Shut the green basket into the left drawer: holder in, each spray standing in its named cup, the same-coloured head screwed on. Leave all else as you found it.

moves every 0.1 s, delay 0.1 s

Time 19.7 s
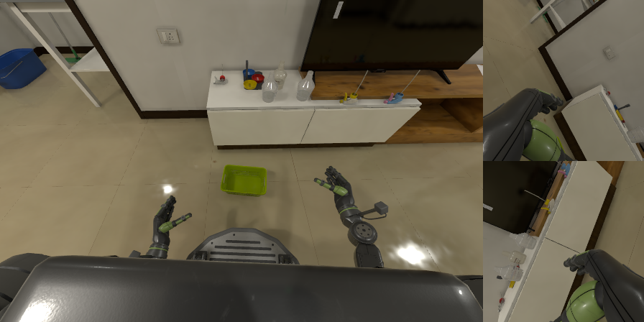C555 R578639328437500578574530560096t515488623i521606624m504606625r487607622l472604602e571623204 L438655301563501578577481438096t515512623i521394624m504394625r487393622l472396602e421609188

hold
R498502502500500499500 L500500503500500502500
R494505505499499497500 L501500508500501505500
R488510511498498494500 L502500516501502511500
R482516518497497490500 L503500524502504518500
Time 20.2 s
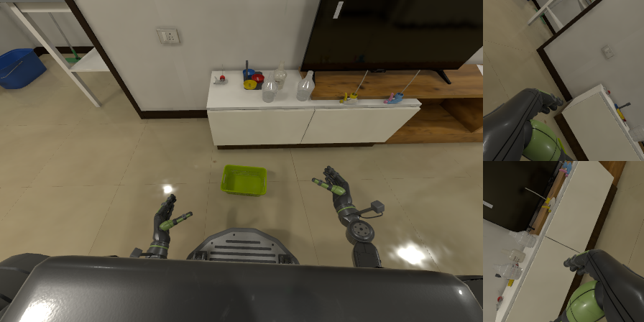C555 R576642330436504577575528561096t515488623i521606624m504606625r487607622l472604602e571624206 L439656304564506577577488437096t515512623i521394624m504394625r487393622l472396602e422611190

R476520523496496487500e499508520 L503500530502504524500
R471522526496495484500e496509524 L501500535502504527500
R468521528497495482500e485511527 L499500538502503529500
R465519529498494481500e475511530 L496499539502502530500
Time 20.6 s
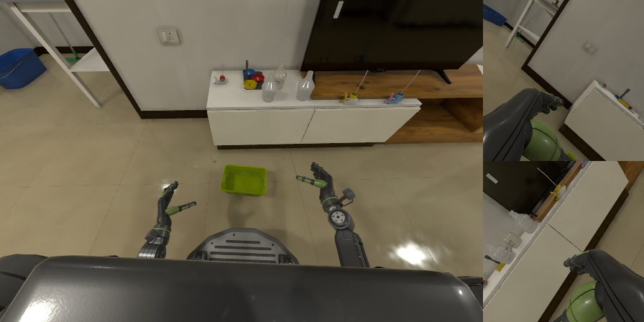C555 R565650339434520572575516564096t515488623i521606624m504606625r487607622l472604602e570627213 L439657316563526574573515433096t515512623i521394624m504394625r487393622l472396602e423617197

R463516529499493480500e473509530 L493498539501500531500
R462512529500492479500 L490496539501499531500
R462508529502492478500 L487494539500498531500
R461504529503491477500 L484492539500497531500
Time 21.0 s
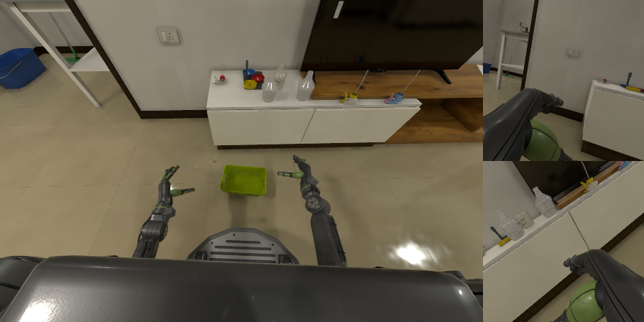C555 R547658353436543564567490573096t515488623i521606624m504606625r487607622l472604602e558631230 L434656335541553574555551433096t515512623i521394624m504394625r487393622l472396602e428625212

R459501528505490476500 L481490538499495531500
R459498527506490476500 L479488537499494531500
R459494526507490476500 L477485535498493529500
R458491526509489475500 L476483532498492528500
